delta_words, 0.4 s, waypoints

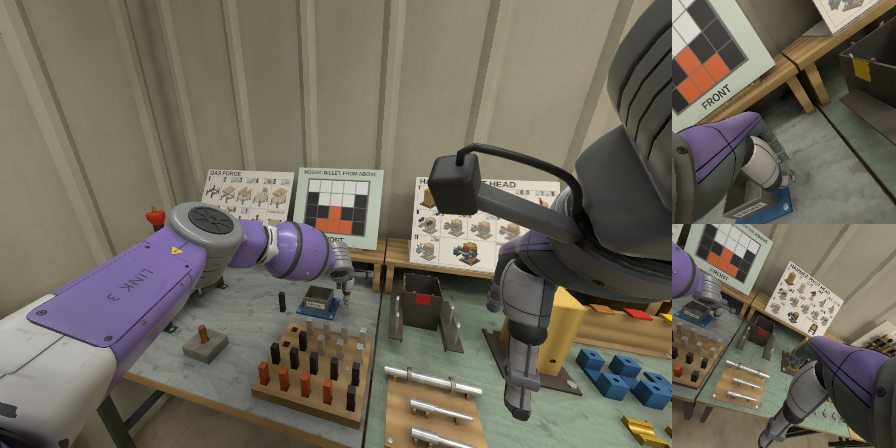R 163 178 162, 0 100 0, 49 0 87, 96, tips 15 -12 123, 21 106 124, 4 106 125, -13 107 122. L 34 449 574, 1 100 4, -17 4 -98, 4, tips 15 -32 124, 16 -59 126, 7 -43 74, -10 -40 66. Base. Camera 1280, 0 34 94, 100 0 0

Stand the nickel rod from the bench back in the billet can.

R right 0t500500500 L up 9 close 4t503474490i505526488m500500497r500500497
